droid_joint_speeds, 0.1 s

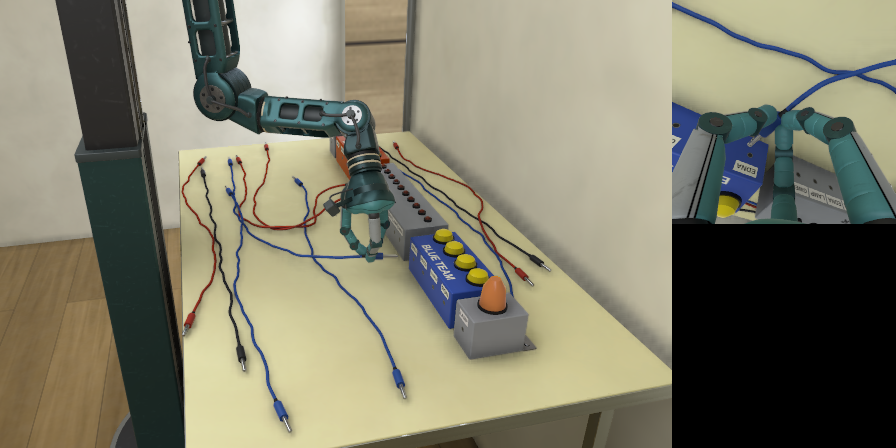R joints 29 -4 94 -36 -70 -114, 324 -207 849, 2 -1 -100, -3 100 -1, 4, tips 0 -17 152, 5 3 150, -7 4 150. Torso joints 823. Base. Camera 42 -1186 1417, 20 87 -45, 97 -22 -1

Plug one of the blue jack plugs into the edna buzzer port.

[-0.06, 0.09, -0.37, 0.04, 0.43, -0.07, 0.82, 0.000, 0.000, 0.000, 0.000, 0.000, 0.000, 0.000, 0.000, 0.000, 0.000, 0.000, 0.000, 0.00]
